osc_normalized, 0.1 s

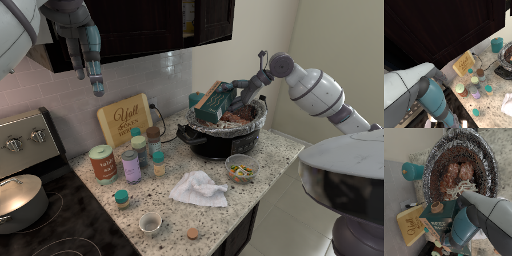R 772 -256 277, 48 86 -18, 14 -28 -95, 51, tips 21 22 153, 29 93 155, 6 94 155. L 657 224 467, 0 0 -100, -100 0 0, 119, tips 21 14 152, 30 -130 154, 6 -130 154. Camera 136 278 620, 73 -45 -51, -52 -85 0

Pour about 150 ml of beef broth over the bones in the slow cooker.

[0.000, 0.001, -0.008, 0.027, 0.001, -0.009, 0.40, 0.000, 0.000, 0.000, 0.000, 0.000, 0.000, 0.000, 0.000, 0.000, 0.000, 0.000, 0.000, 0.000, 0.000, 0.000, -1.00, 0.000, 0.000, 0.000, 0.000, 0.000, 0.000, 0.000, 0.000, 0.000]
